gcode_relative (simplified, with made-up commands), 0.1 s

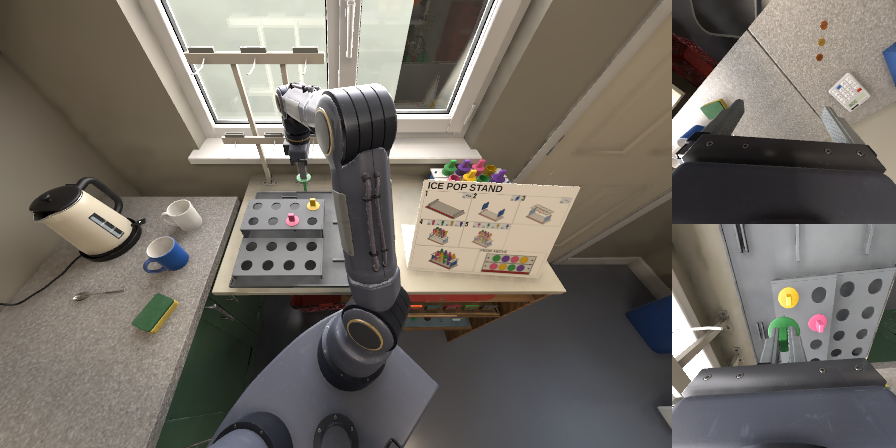R 497 -375 218, 0 0 -100, -71 70 0, 11. L 343 464 321, 0 0 -100, 0 100 0, 110. Base. Head -45 53. Camera 25 -52 689, 43 -43 -80, -70 -71 0

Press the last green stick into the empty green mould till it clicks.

T1 G91 G1 X-14.2 Y-16.8 Z5.2 A0.0 B0.0 C0.0 S0.0
